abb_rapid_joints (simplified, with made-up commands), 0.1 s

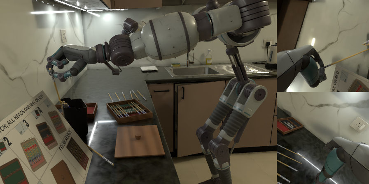R joints 74 65 -40 121 -124 82 -135, 677 -332 1066, 0 0 -100, 100 0 0, 119, tips 21 -14 152, 30 130 154, 6 130 154. L joints 125 63 -116 78 -35 -13 92, 974 563 1137, 78 36 -51, -62 58 -53, 0, tips 24 -47 133, 28 -68 135, 9 -55 81. Torso joints 470. Base. Camera 814 1361 1284, -16 -95 -28, -98 18 -4
T_ROB_R: MoveAbsJ [73.9,65.4,-40.0,120.9,-124.0,82.3,-135.4], v10, fine, tool0;
T_ROB_R: g_MoveTo 119.0;
T_ROB_R: Set_thumb [21.3,-13.6,151.9];
T_ROB_R: Set_index [29.9,129.7,153.6];
T_ROB_R: Set_middle [5.7,130.4,154.5];
T_ROB_L: MoveAbsJ [125.5,63.3,-115.8,78.1,-35.5,-12.5,92.5], v10, fine, tool0;
T_ROB_L: g_MoveTo 0.0;
T_ROB_L: Set_thumb [24.3,-47.2,132.6];
T_ROB_L: Set_index [27.8,-67.6,135.4];
T_ROB_L: Set_middle [8.8,-55.0,80.8];
Set_torso [470.2];
Set_base [0.0,0.0,0.0];

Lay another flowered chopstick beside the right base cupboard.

T_ROB_R: Set_index [30.0,129.5,153.6];
T_ROB_R: Set_middle [5.7,130.2,154.5];
T_ROB_L: MoveAbsJ [126.4,63.6,-114.8,75.9,-35.1,-9.3,92.0], v200, fine, tool0;
T_ROB_L: g_MoveTo 0.4;
T_ROB_L: Set_thumb [24.8,-50.0,131.2];
T_ROB_L: Set_index [28.2,-65.2,133.7];
T_ROB_L: Set_middle [8.9,-55.1,80.8];
Set_base [-0.1,0.0,0.0];
